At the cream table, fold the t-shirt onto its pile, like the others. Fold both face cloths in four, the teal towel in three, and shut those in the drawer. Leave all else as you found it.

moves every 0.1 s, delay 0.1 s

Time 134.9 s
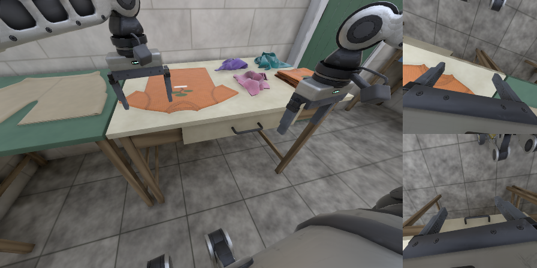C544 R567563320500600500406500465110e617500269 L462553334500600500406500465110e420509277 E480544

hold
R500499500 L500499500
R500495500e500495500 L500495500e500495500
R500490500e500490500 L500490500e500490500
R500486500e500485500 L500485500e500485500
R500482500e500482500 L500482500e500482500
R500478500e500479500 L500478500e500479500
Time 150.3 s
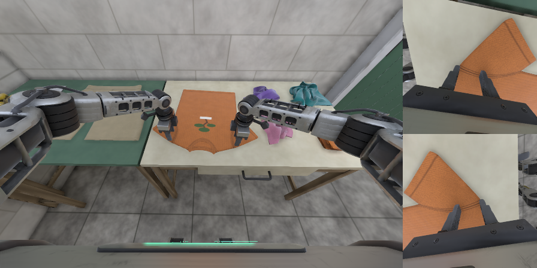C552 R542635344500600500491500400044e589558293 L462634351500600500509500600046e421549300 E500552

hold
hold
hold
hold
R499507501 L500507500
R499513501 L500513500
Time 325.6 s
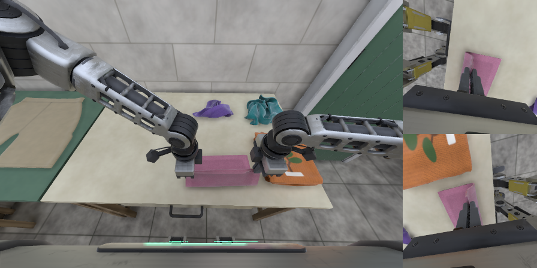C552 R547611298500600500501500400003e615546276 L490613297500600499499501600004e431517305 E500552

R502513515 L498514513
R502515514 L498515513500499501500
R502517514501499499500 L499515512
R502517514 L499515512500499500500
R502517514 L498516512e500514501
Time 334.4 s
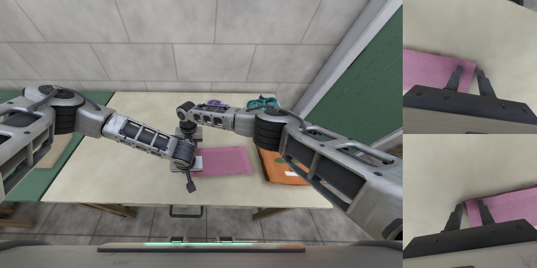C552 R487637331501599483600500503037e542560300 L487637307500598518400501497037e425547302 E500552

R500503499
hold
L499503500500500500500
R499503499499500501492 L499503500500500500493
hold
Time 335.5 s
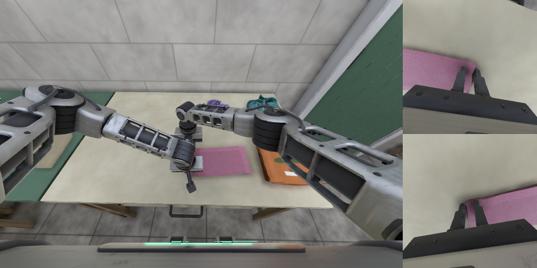C552 R487637331502599483600499503020e541559300 L488637307500598518400501497019e425547302 E500552

R499503499499500501493 L498503500500500501494
hold
hold
hold
R499503500500500501495 L498503500499500501495
hold
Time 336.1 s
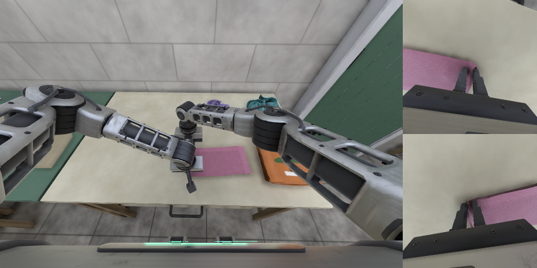C552 R487637331501598483600499503009e541560300 L488637307500598518400501497009e425547302 E500552

R500500500500500500500 L500500500500500500500
hold
hold
hold
R500501500500500500505 L499501500500500500504
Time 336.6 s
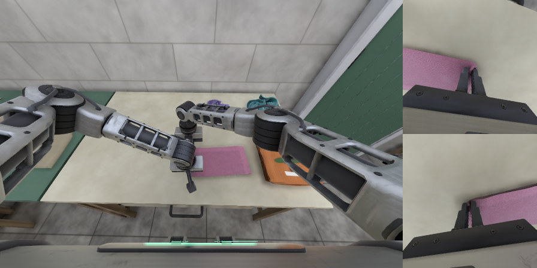C552 R487637330501598483600499503008e542559300 L488637307500598518400501497009e425547302 E500552

R500501500500500500495 L499501500500500500495
L500501500500500500495
hold
hold
hold
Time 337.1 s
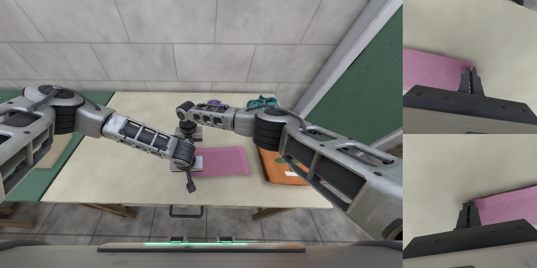C552 R487637330501599483600499503003e542559300 L488637307500598518400501497004e425547302 E500552

L500501501
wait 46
R501498500 L502497500
R504493500 L504493500
R507488501 L507489501
R509484501 L510485501
R510483501 L511484500
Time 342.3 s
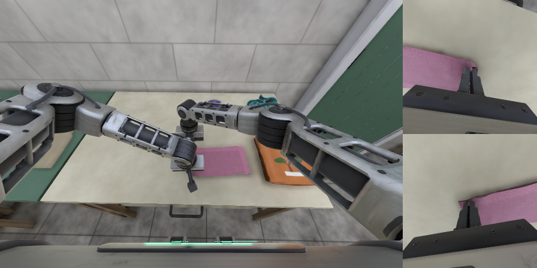C552 R490634330502599483600499503003e547557301 L490633307500598518400501497004e426545303 E500552

R511484500 L511484500
R512485500 L512485501
R512486501 L513486500
R511489501 L512490500
R508492500 L508493500e509493503
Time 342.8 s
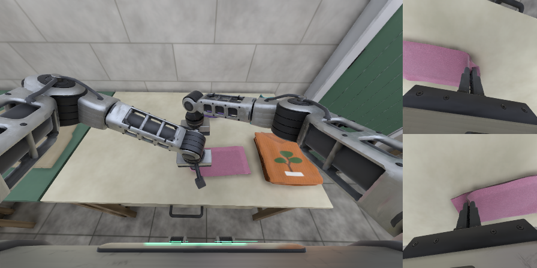C552 R496625331501599483600499503003e555554303 L496625307500598518400501498004e430543304 E500552

R504496500 L504496501e506495502
hold
hold
hold
R497503500 L497503499
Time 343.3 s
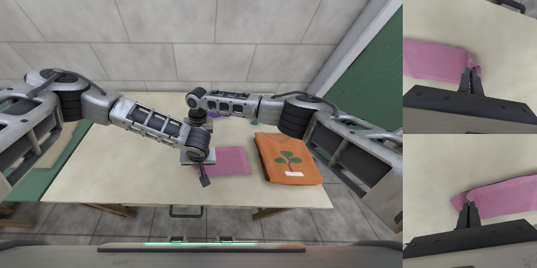C552 R497624331501598483600499503003e557553304 L498623307500598518400501497004e432541305 E500552

R494506499 L494506499
R491510499 L490509499
R489512499 L488512499
R489513500 L488513499
R488514500 L489514500
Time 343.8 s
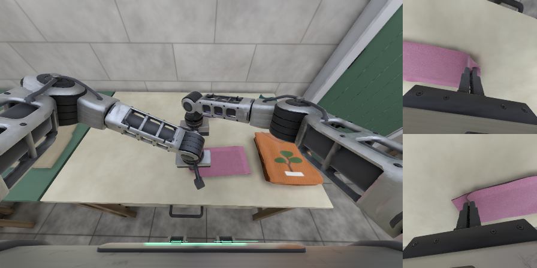C552 R493629331502598483600499503003e550556302 L493629306500598518400501497004e428543304 E500552

R489515499 L489514499
R490514499 L489514500
R492512500 L492512500
R494509500 L494509500
hold
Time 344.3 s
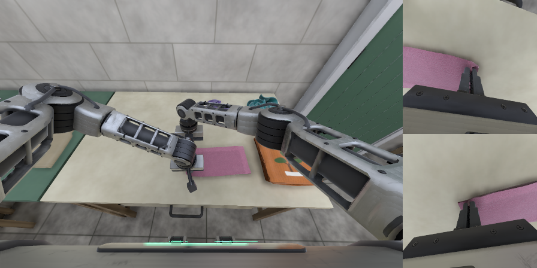C552 R488635330502598483600499503003e543559300 L488635306500598518400501497004e424547302 E500552

R499501500
hold
hold
R499500500500500500510 L499500500500500500509
R498499500500500500523 L498500500500500500522
R494499500 L494500500
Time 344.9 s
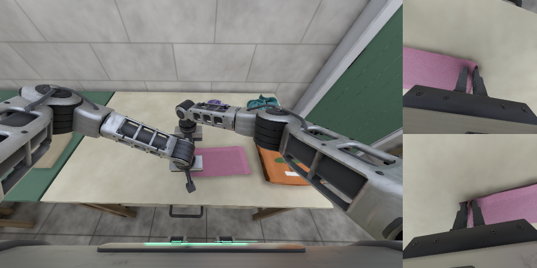C552 R487636330502598483600499503026e542559300 L487635306500598518400501497026e424547302 E500552

R491499500 L492500500
R491499500 L492500500
R494500500 L493500500e496495500
R494500500 L494500500
R494500500 L494500500
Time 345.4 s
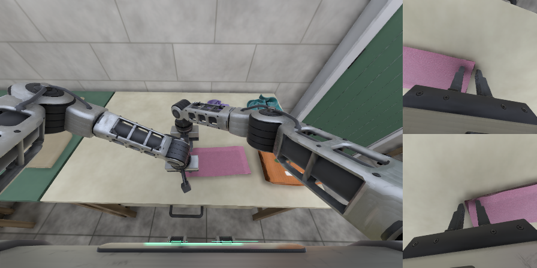C552 R483635330502598483600499503026e537559299 L483635306500598518400501497026e421545301 E500552

R494499500 L494499500
R494498500500500500503 L494498500500500500503
R494492500 L494492500
R495487500500500500510 L495487500500500500511
R498488500 L498488501
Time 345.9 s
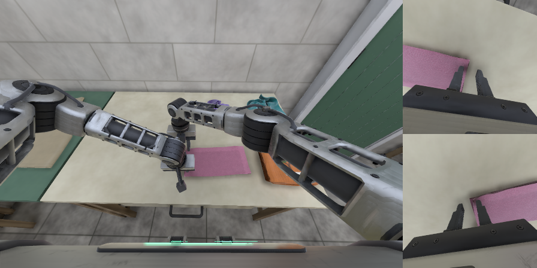C552 R480632330501598483600499503038e535557299 L480632306501598518400501497038e417543300 E500552

R501493501e503493504 L501493500
Re502495502
R501499500
hold
hold
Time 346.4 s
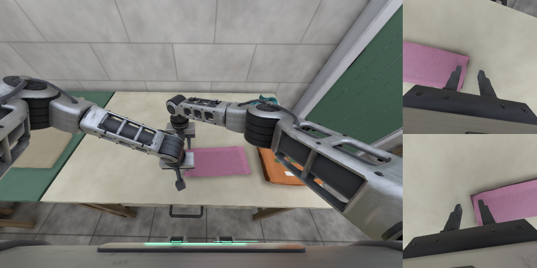C552 R480630330502598483600499503038e536556300 L481630306500598518400501497038e417542300 E500552

R502501500500500499500 L504501500500499498500
R505502499500499497500 L507502499500499496500
R507504498500498494500 L510504498500498493500
R508506498500498493500 L511506497500498491500
R506509497500498494500 L509508497500498493500
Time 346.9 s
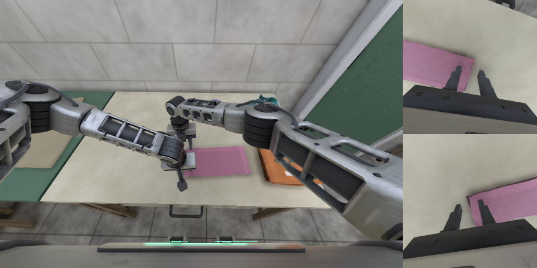C552 R483632330509598483600492505038e534556299 L484632305509598518401510495038e415545299 E500552

R504510497500499496500 L507509498500499495500
R502510498 L505509499
R501508499 L502508499
R500505500 L501505499
hold
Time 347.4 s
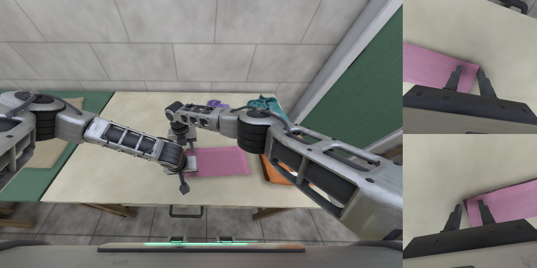C552 R484636329513598483599488506038e531558297 L487636305513597518401514494038e416549298 E500552

R500500500
hold
hold
R500502500 L500501500
R501503500 L500503501
R501504499 L500503501
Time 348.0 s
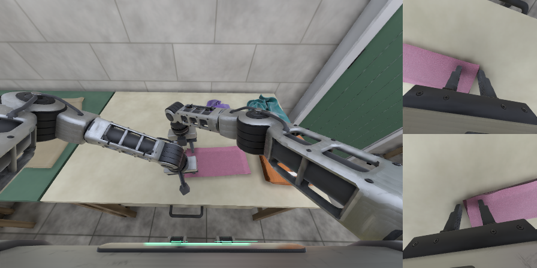C552 R484637329513598483599488506038e531558297 L487637305513597518401515494038e416549298 E500552

R501504499 L500503500
R500504499 L500503500
hold
L500503500
R500503499
hold
R500504499500500500496 L500503500500500500494
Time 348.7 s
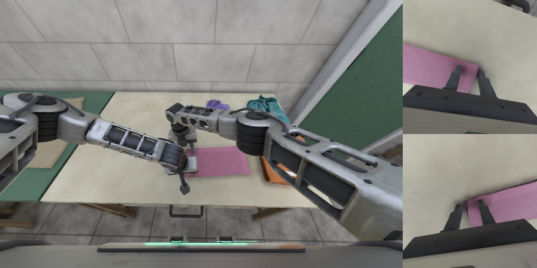C552 R484638329513598483599488506038e531559297 L487637305513597518401514494038e416549298 E500552

hold
R501503499
R500503499499500500497 L500503500
R500503499499500500494 L500503500499500500497
L500503500500500499500
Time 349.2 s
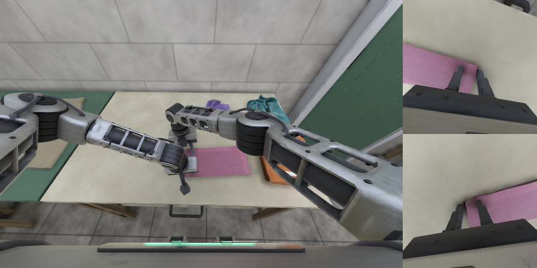C552 R484638329513598483599488506029e530559297 L487637305513598518401514494030e416549298 E500552

R500503499500500500496 L500503500500500499495
R499503499500500499500 L500503500500500498500
R500504499500500498494 L500503500500500497496
R500504499500500497500 L500504500500500497500
R500504499500500497495 L499503500500500497495
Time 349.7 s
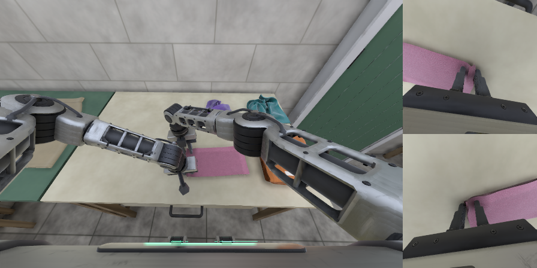C552 R484638329516597484599484506022e528559296 L487637305517597519402518494021e414550297 E500552

R500504499499500496500 L499503500500500496500
R501504500499500496491 L499504500499500496491
R501504500500500497491 L499504500500500495491
R501504499500500499495 L499504500500500494495
R501504499500500500495 L499504500500500496495
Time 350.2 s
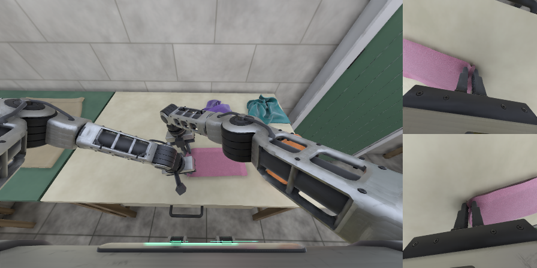C552 R484638329522596484598479506005e522558293 L487637306526595519404527494009e409551294 E500552

hold
hold
R501501499 L501500500499500502500
R503496500499500501490 L503496500499500503500
R507490500499500502500 L507490500499500504500
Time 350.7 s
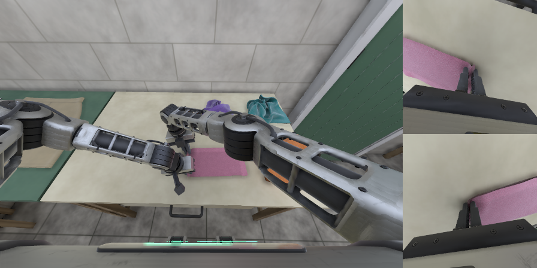C552 R485637329522596484598479506004e525558294 L488636305525595519404527494009e410550295 E500552

R510484501499500503500e531497514 L509484500499500505500
R512482501499500504500e533498513 L511482501500500506500
R512483501500500504500 L511484501500500506500
R513484501500500504500 L512485501499500506500
R513485501499500504500 L513486501499500506500
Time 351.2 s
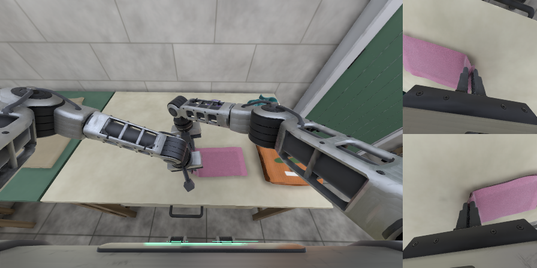C552 R491628329515597484599486506004e542556301 L493628306516597517402517494009e418546300 E500552

R511488502499500503500 L511489501500500505500
R509492501500500502500 L508493501500500504500
L504496501
hold
hold
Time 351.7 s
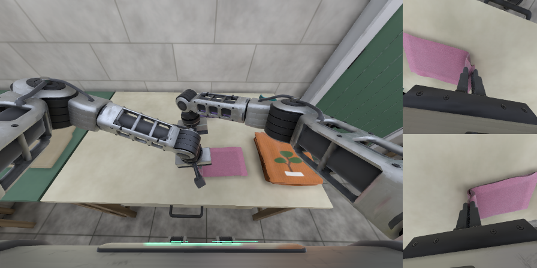C552 R495624330512598483599489506004e549555303 L497624306510598517401511494009e424544303 E500552

hold
hold
hold
R504496500500501501500 L503497500e504496502
R508492501500501502500 L507493500500500502500e509494504
R513489501500501503500 L512489500500500503500e516494505
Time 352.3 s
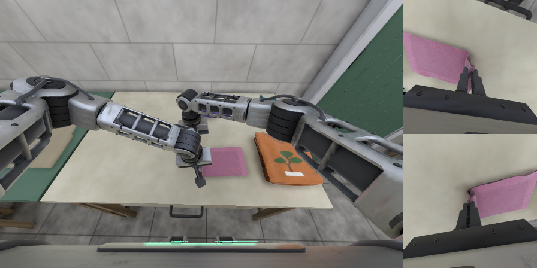C552 R497623330510598483599490505004e552555303 L498623306509598517401511494009e426543303 E500552

R517487501500501503500 L516487500500501503500e519492506
R519488501500501503500 L517488500501501503500
R519491501499501503500 L518490501501501504500
R520494501499501503500 L519494501500501504500
R521496501500501503500 L520496500500501503500
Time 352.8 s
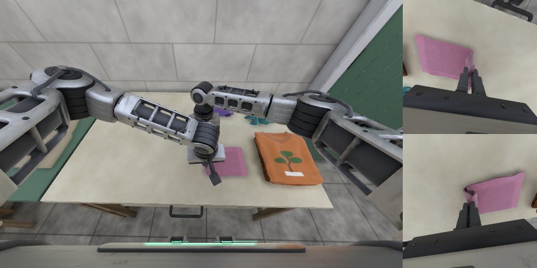C552 R506617330505598482600496504004e565553303 L507617306504598518400504495008e438540306 E500552

R522498500500501503500 L521498500500501502500
R523499500500501503500 L521499500500501503500
R523500500 L521499500500501503500
R521501501500500503500 L520501500500501503500
R520505501500500503500e519499494 L520505500500500503500
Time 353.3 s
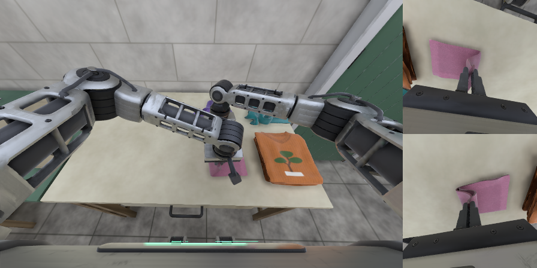C552 R518617330499598483600501502004e578553300 L519617306499598517400499497008e451541306 E500552

R520509500499500503500e518500493 L519509500500500503500
R519513500499500503500 L519512500500500503500
R518515500500500503500 L518514500500500503500
R518515500500500503500 L518515500500500503500
R517515500500500504500 L518515500500500503500e525507491
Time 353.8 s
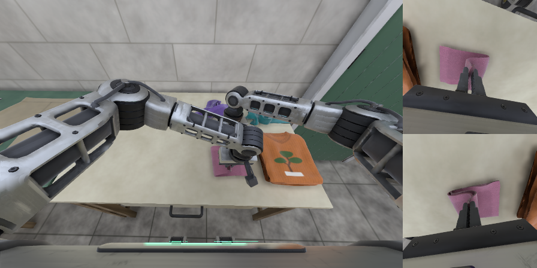C552 R529624331494598482600506503004e587555296 L529624306493598517400494497008e464546302 E500552

R517515500500501504500 L517515501500500503500
R517515500500500503500 L517514501500501503500
R516515500500500503500 L516514500500501503500e522515486
R515515500500500503500 L515514500501500503500e519519484
R512513500500500503500 L511511500e514516487
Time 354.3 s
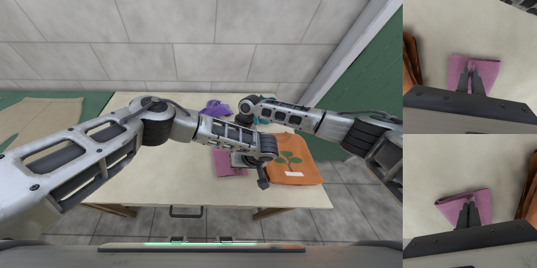C552 R537632331488597481599513502003e593558291 L538631307488598517401488497008e477553296 E500552

R509510500 L506507500500500501500e508510492
R505506501 Le503504497
hold
L501501499
hold
R500502500501500500512 L501501499499500500510
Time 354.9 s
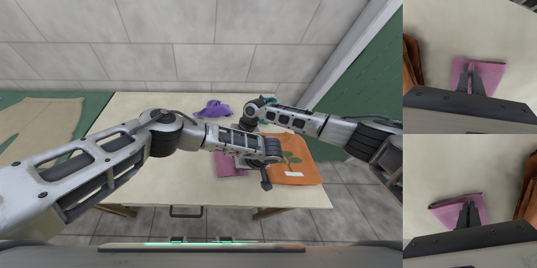C552 R540634331486597481599514502004e594559290 L539633307487598517401487497009e479555294 E500552

R500501500501500496500 L501501499499500496507
R501500500501500491512 L502500500500500492509
R503499501501500490500 L504499501500500488500
R508499500501500492500 L508499501500500486500
R511500500500500495500 L511499501501500487500
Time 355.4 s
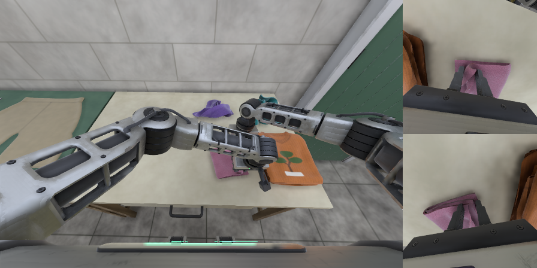C552 R541634331497598483600503502028e592558292 L541633307500599517400500497028e472556297 E500552

R512500500 L513499500501500488500
R513500500 L513500500500500489500
R513500500 L513500500500500490500
R512500500 L512500501501500492500
R511499501500500500503 L511498500501500493503
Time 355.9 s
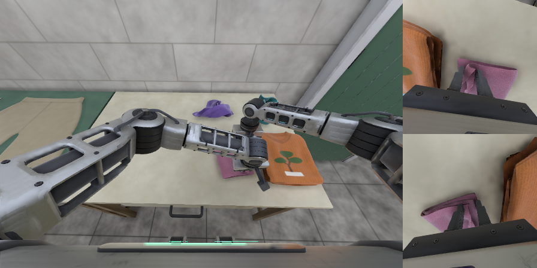C552 R548634331500599483600500503028e595557290 L548633307520596518402521497028e468559297 E500552

R508492501 L508493500500500495500
R504485500500500500504 L504486500500500497505
R497478500 L497478500500500500500
R492475500 L491474500500500503500e493483509
R492482500 L492482500e496486507
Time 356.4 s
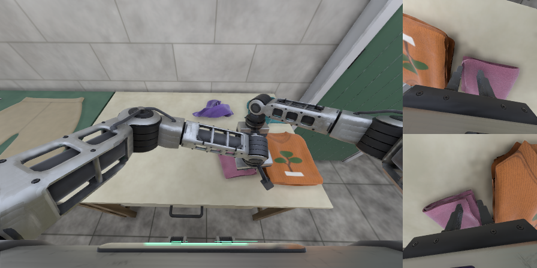C552 R549627331500599483600500503035e597553290 L549625307525595518403526497034e465555299 E500552

hold
hold
R500500500
R500499500 L499500500
R500496503502500500500 L491495501500500501500
R500492506503501500500 L480490502499501503500
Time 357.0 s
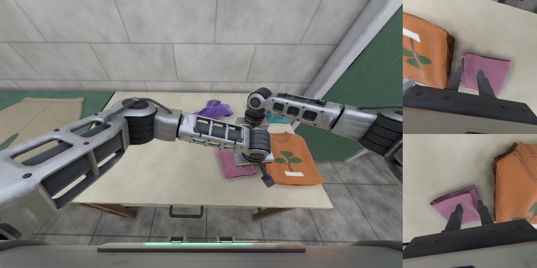C552 R548623331500599483600500503035e598553291 L547622307523596518403524498034e463553301 E500552

R499486510505501500500e503490502 L467484504499501505500
R500482513507501500500 L458479506499501507500
R500480516507501500500 L455477509499501508500
R499480517507501500500 L456477511498501508500e470478508
R499479518508501500500 L459479514498501508500e473478506
